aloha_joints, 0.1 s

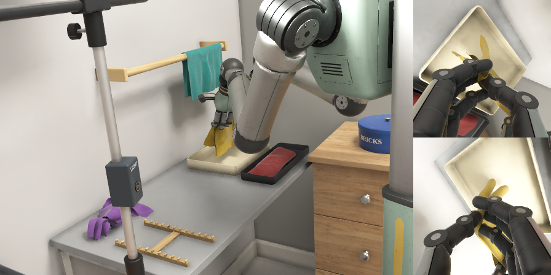R joints 29 -6 -2 85 -38 -87 -136, 689 -98 935, 44 14 -89, -90 6 -43, 0, tips 0 -9 144, 23 -3 143, 0 9 147, -23 0 146. L joints 28 -2 -31 89 12 -89 174, 660 31 935, 47 -3 -88, 79 -43 43, 0, tips 0 6 143, 23 3 143, 0 -12 147, -23 6 143. Torso joints 801. Base. Camera -634 922 1393, 80 -51 -31, -56 -82 -9
[0.486, -0.027, -0.546, 1.562, 0.205, -1.557, 3.033, 0.00, 0.000, 0.006, 0.143, 0.023, 0.003, 0.143, 0.000, -0.012, 0.147, -0.023, 0.006, 0.143, 0.498, -0.111, -0.030, 1.490, -0.670, -1.514, -2.380, 0.00, 0.000, -0.009, 0.144, 0.023, -0.003, 0.143, 0.000, 0.009, 0.147, -0.023, 0.000, 0.146, 0.801, 0.000, 0.000, 0.000]

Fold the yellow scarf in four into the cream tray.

[0.485, -0.027, -0.545, 1.563, 0.205, -1.558, 3.032, 0.00, 0.000, -0.005, 0.138, 0.023, 0.003, 0.143, 0.000, -0.003, 0.144, -0.023, 0.006, 0.143, 0.498, -0.110, -0.030, 1.490, -0.669, -1.514, -2.379, 0.00, 0.000, 0.004, 0.137, 0.023, -0.002, 0.143, 0.000, -0.001, 0.143, -0.023, -0.008, 0.142, 0.801, 0.000, 0.000, 0.000]
